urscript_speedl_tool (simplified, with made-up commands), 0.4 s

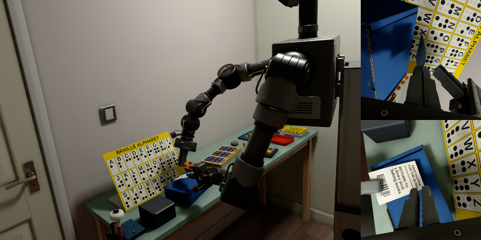R -57 592 1322, -32 90 -29, -72 -3 69, 6. L -20 620 1244, -60 28 75, -24 -96 17, 0. Base. Camera 751, -3 27 96, 99 10 0

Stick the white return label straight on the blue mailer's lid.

right: speedl(in_tool([0.000, 0.000, 0.000, 0.00, 0.00, 0.00]), a=5)
right: rq_move(237)
left: speedl(in_tool([-0.057, 0.000, 0.024, -0.01, 0.05, -0.02]), a=5)
left: rq_move(255)
set_base([0.000, 0.000, 0.000])
